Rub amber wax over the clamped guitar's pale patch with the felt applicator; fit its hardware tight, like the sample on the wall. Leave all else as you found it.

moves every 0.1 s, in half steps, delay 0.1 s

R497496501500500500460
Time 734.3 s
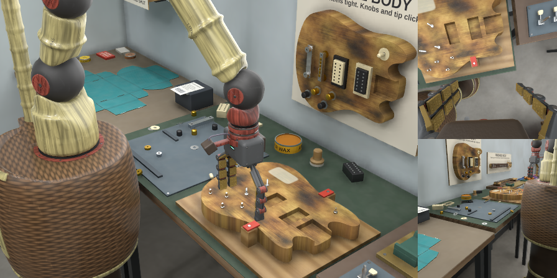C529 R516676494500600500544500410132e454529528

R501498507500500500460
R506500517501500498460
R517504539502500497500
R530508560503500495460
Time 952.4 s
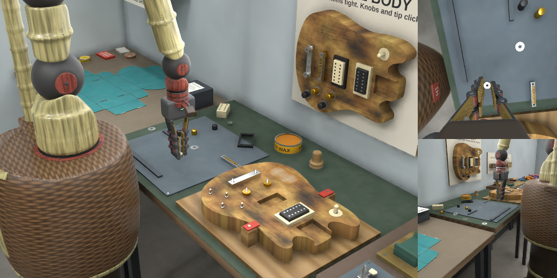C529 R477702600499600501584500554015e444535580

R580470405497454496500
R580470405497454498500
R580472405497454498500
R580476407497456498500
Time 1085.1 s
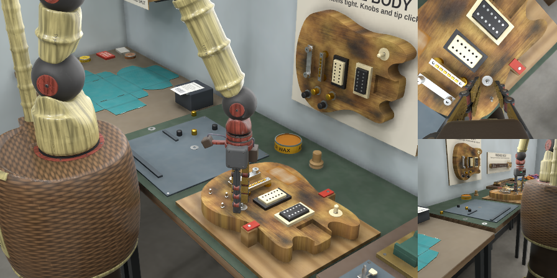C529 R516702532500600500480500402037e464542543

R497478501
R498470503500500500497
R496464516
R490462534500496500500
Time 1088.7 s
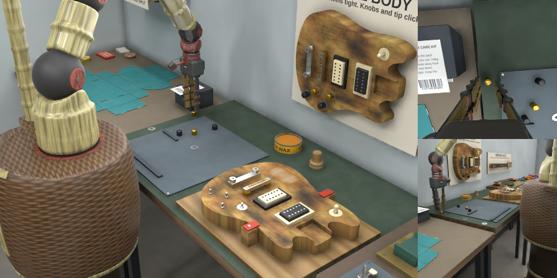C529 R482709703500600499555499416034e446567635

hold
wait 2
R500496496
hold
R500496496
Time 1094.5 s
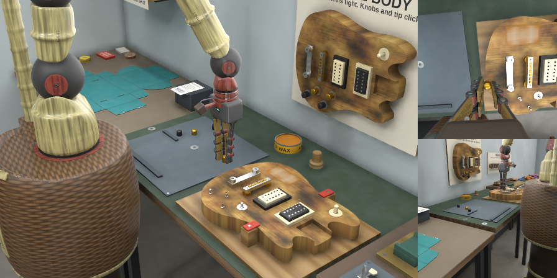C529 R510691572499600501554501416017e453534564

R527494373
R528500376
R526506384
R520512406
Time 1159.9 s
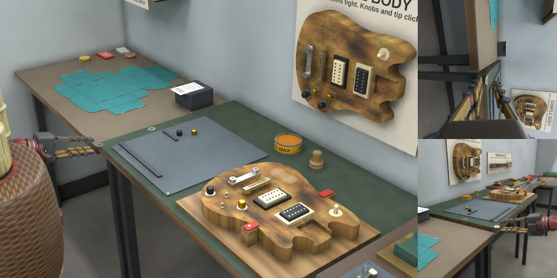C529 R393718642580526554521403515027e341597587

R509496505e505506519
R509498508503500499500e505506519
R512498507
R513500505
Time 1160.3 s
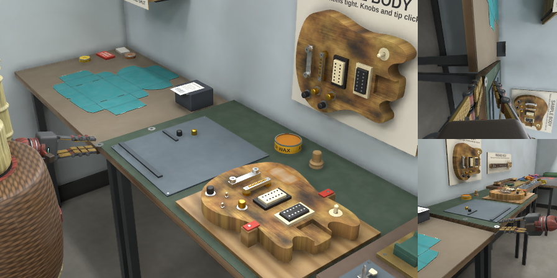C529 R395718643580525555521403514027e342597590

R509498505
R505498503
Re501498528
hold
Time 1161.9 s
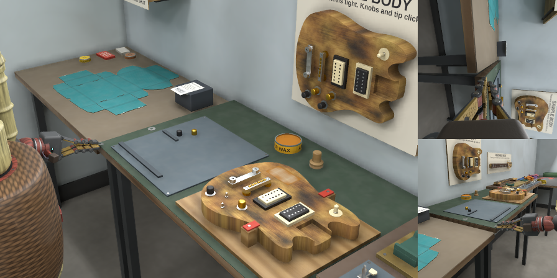C529 R397719645580525555521403514001e344598593

hold
R504486500498500503500
R510474506495500509500
R527460517484500525500
R546454524471500539500
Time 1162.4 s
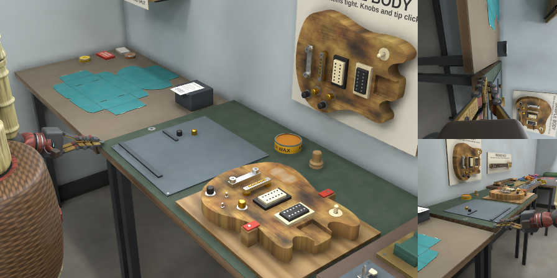C529 R399716646578531554526405517001e346593592

R568456522466500548500
R581468511466500548500
R590476495470500541500
R591484485476500535500
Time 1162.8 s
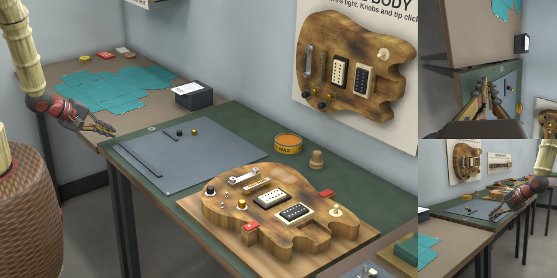C529 R412709650564563544552422535001e364567584

R587492480478502531500
R578494479481502526500
R553504486488500516500
R527514492493500508500
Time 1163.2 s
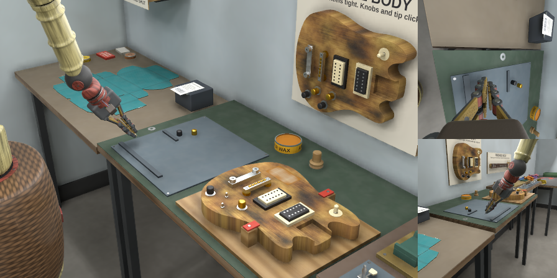C529 R433707646545584531569445547001e381556580

R507518495
R500516496
R497512496500500500500
R499508497
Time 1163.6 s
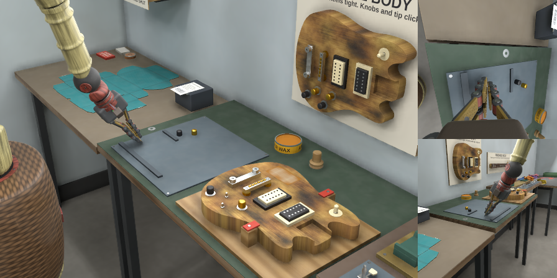C529 R435711645543585530570448548001e385558582

hold
hold
hold
R499498497
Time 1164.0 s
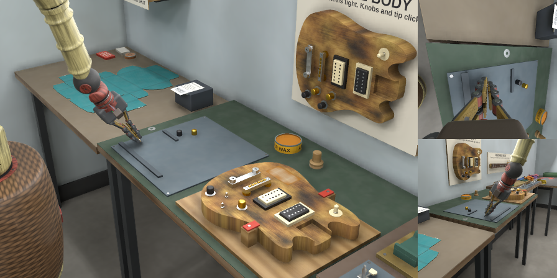C529 R435712645543585530570448548001e385559583

R499498497
hold
hold
R499496497
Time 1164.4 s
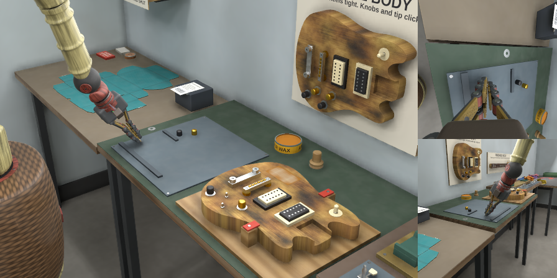C529 R435712645543585529570448548001e385559583

hold
hold
hold
R497498496500500500510
R499500497
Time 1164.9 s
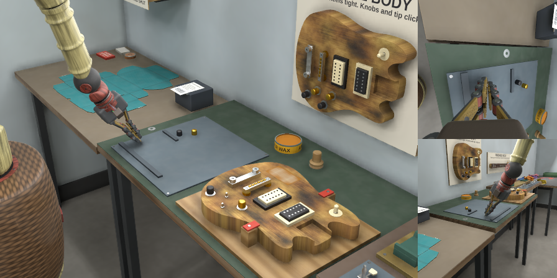C529 R435711645543585529570448548001e385558583

R501504498
hold
hold
hold
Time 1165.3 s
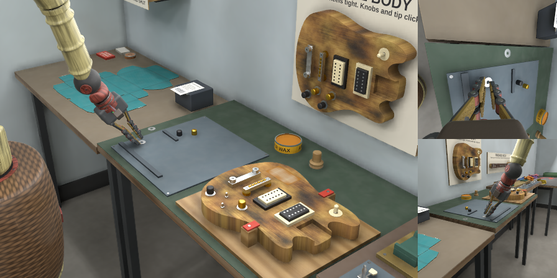C529 R435713645543585529570448549015e386559583

hold
hold
hold
hold
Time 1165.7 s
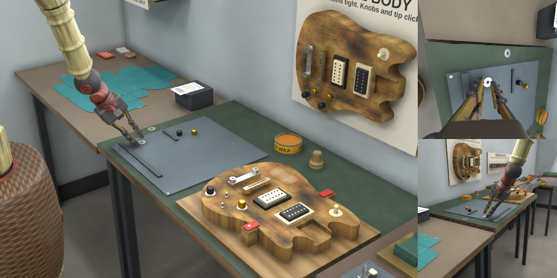C529 R435712645543585529570448548016e386559583

R497496496
R495496493
R491494491
R488490489
R488484489
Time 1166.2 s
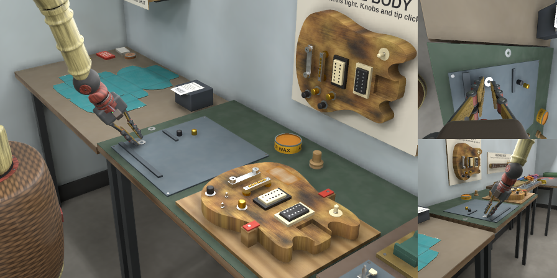C529 R435712645543585529570448549016e385559582

R488480489
R491472492
R494470494
R497474498
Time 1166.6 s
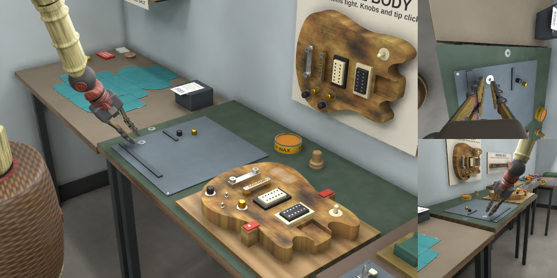C529 R432708643543585529570448548016e383555580

R496484495
hold
hold
hold
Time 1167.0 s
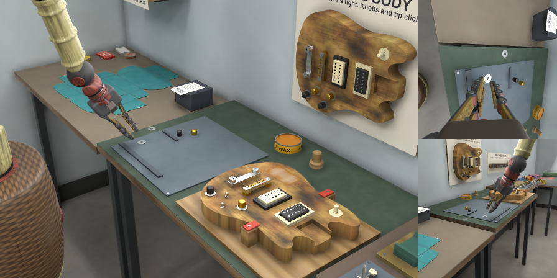C529 R431705643543585529570448548016e382552579

hold
hold
R499496497
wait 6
R501496498496492500520
R503496499488482500500
R505498503479468500500
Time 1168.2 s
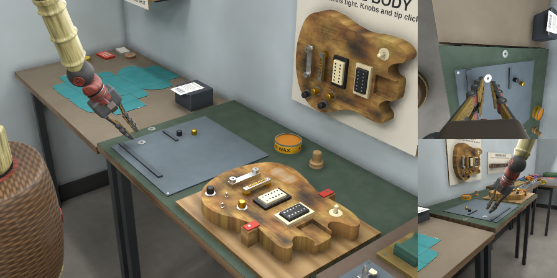C529 R432705643542586529569449551016e383552580

R509500505472454501500
R509500505476456502500
R505498503482466504500
R503496499485472503500
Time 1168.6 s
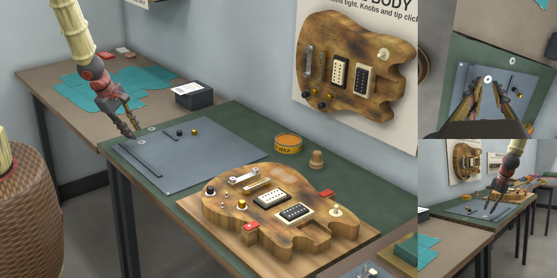C529 R433705644534591525552460576030e389548587

R503496499487474502500
R503498502487474502500
R505498503487472502500
R504500500487472502500
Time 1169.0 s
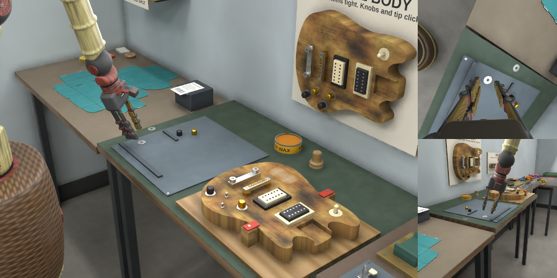C529 R434705645527594521536470589036e395544592

R505498503490474501500
R503496502493476501500
R503496499494478503500
R503498499492478502500
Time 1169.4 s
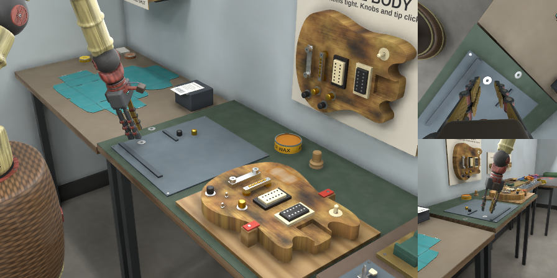C529 R435706646522596517518479596036e397544594

R503498502492476502500
R502500501492476502500
R502498501494478503500
R502498501491472504500
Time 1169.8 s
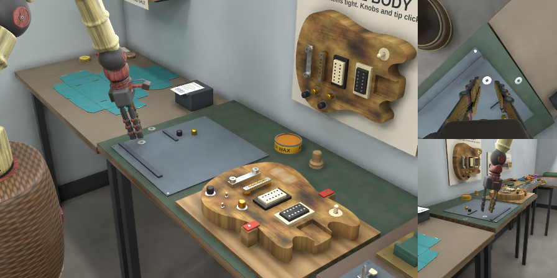C529 R436706646517597515504484599036e399546594

R504502500489462508500
R507506504488452509500
R508508507487448511500
R506510506489448512500
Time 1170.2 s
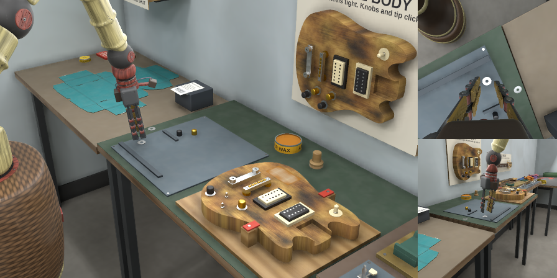C529 R437707647508599510476492597036e403548595

R507512504491452511500
R504512500493466508500
R501508498498482503500
R499502497
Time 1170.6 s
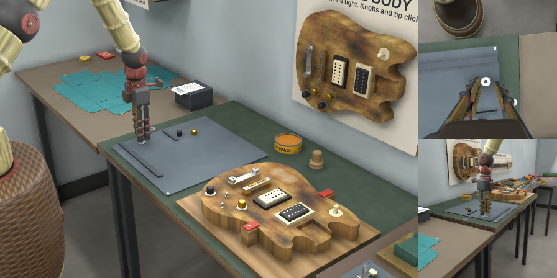C529 R439711649498600503446496584036e407554597

R499496497500498500500
hold
hold
hold
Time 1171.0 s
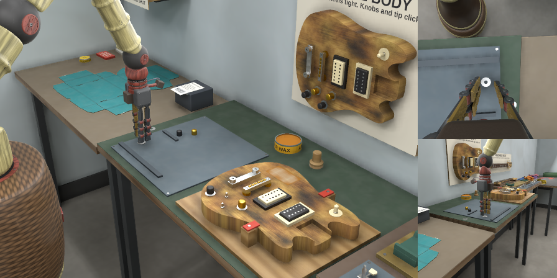C529 R439711649497600503444496582036e408555598

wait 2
R499500497501502498500
R499502497501504498500
R498506495500506500500
R500510496500508500500
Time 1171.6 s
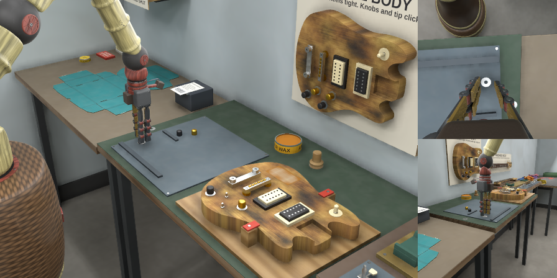C529 R439712649498600503445496583036e408555598

R500512496
R499510497
R499506497
R498506499
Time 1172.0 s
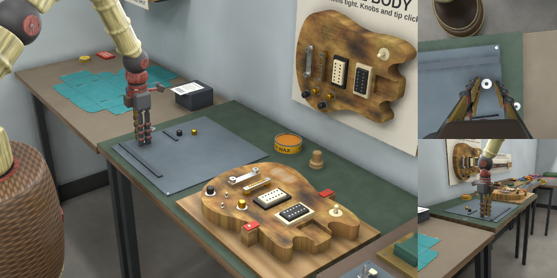C529 R439715648498600503448496585036e408557599

R497506501
R494506503
R489506512
R484506521
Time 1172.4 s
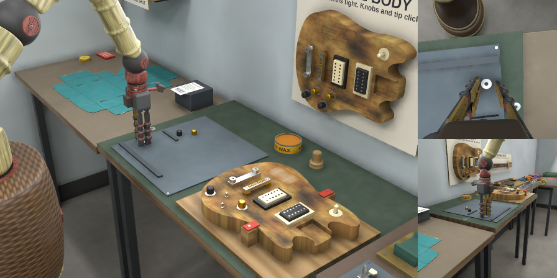C529 R439715648499600503448497585037e408557599

R480506523
R481506522
R481506522
R482506520
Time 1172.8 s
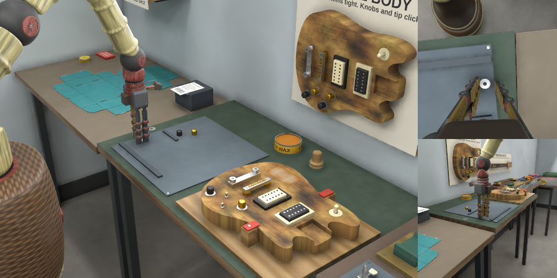C529 R437715653499600502448497585037e406558602

R484506516
R485506515
R487506511
R489506508
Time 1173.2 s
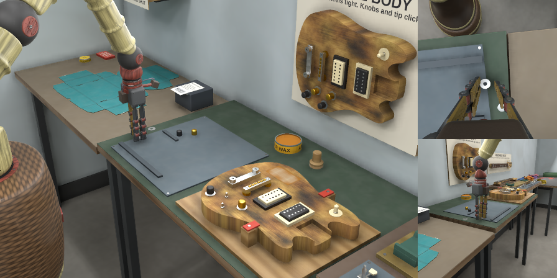C529 R434715658499600502448497585037e404559604

R491506504
R492506502
R493504501
R495500497
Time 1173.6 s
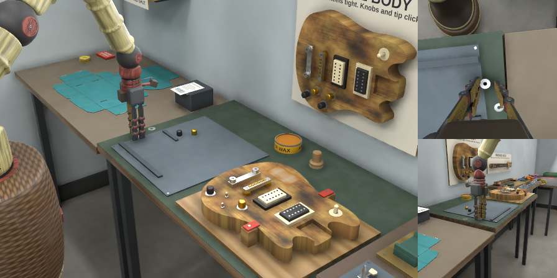C529 R433715659499600503448497585037e403560605

R496494495
R498488495502498501500
R500482491502496501500
R504478489502494501500
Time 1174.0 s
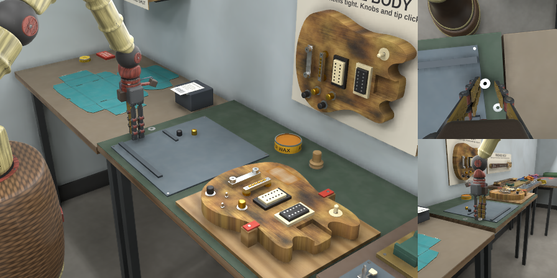C529 R432714660498600503447497585036e403559604

R504482489502494501500
R502488492500494500500
R500494496
hold
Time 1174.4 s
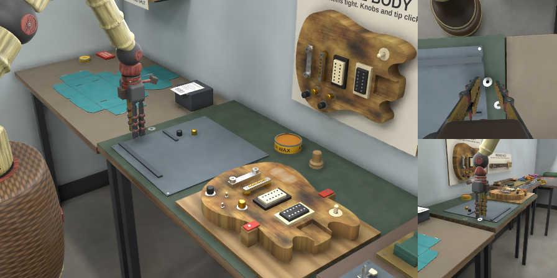C529 R433711658498600504444496583036e403556602

hold
hold
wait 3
R498498499
R496500500
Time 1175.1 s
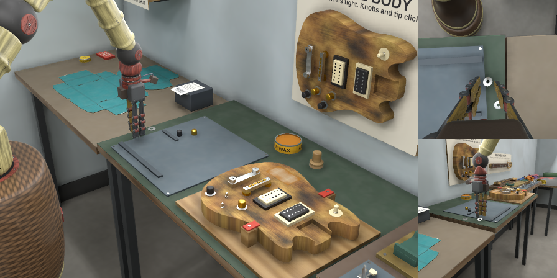C529 R433711658498600503443496582036e403556602

R495504502
R495508502
R496510500
R497510501
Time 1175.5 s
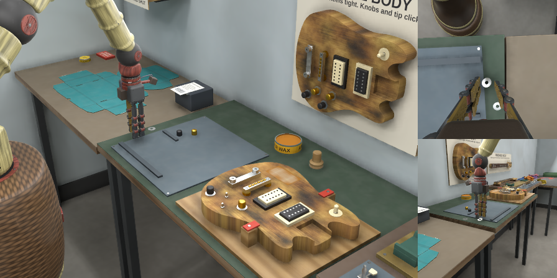C529 R433712659498600503443496582036e403558603

R498506499
R499502497
R499500497
R498500499
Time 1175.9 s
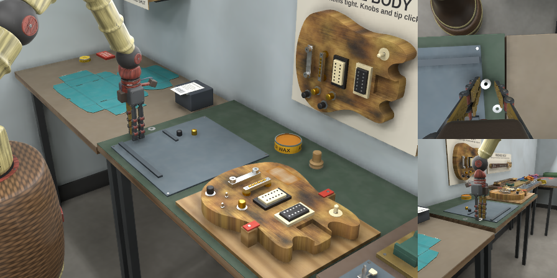C529 R432715659498600503443496582036e403559604

R495500502
R494500503
R494500503
R496500503
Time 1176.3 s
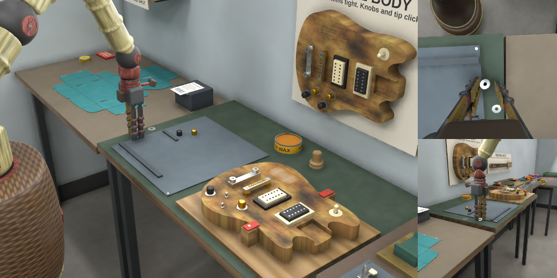C529 R432715660498600503443497582036e403559604

hold
hold
hold
R499496497
R499494497
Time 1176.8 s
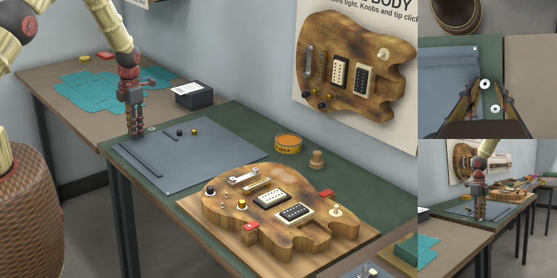C529 R431715660498600503443497582036e402560605

R499488497
R500480496502502501504
R500478496500512500500
R499480497500526500500
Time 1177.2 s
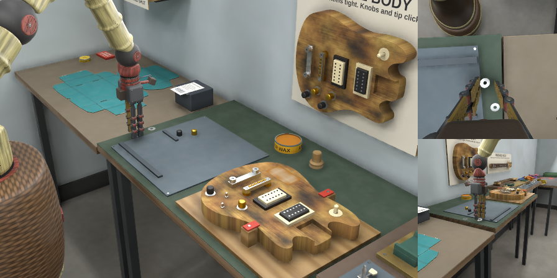C529 R431713660498600504445496583036e402558604

R498484499497548501500
R498490499497568501500
R497494501497584501500
R497496501497592501500
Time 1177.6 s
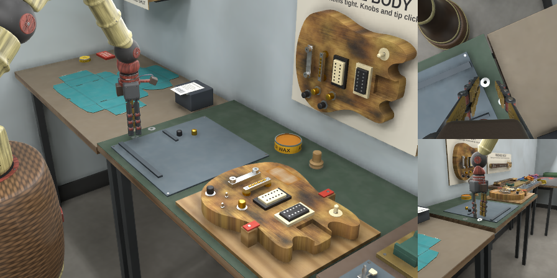C529 R431710660498600503475497597040e401557603

R497494501497594501500
R498496499498596499500
R498498499498594499500
R497500501498588499500
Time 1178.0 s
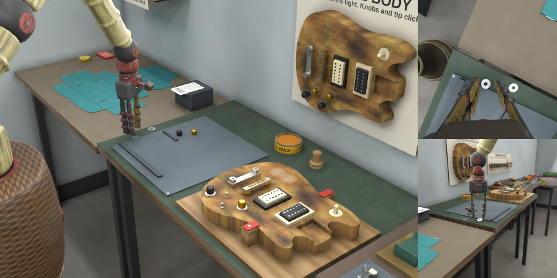C529 R431710661499600502543499590040e401557604

R497500501498574499500
R498504499498556499500
R499504497500532500500
R499502497500514500500
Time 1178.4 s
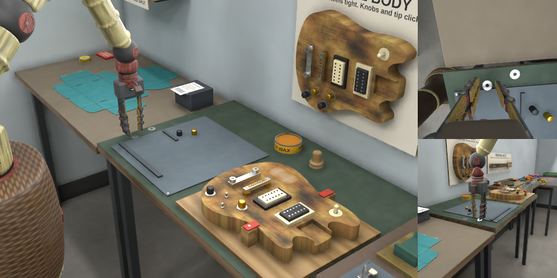C529 R431712661500600500586500551040e400558605

R499500497500506500500
hold
hold
hold
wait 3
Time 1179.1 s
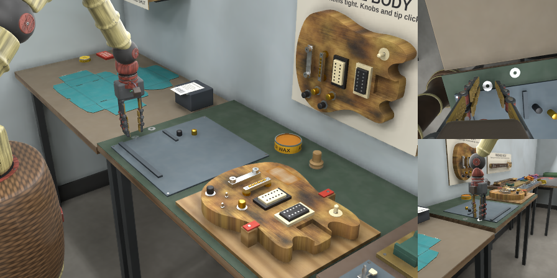C529 R431712661500600500588500548040e400559605

R499498497
R499500497
R499504497
R499508497
R499512497
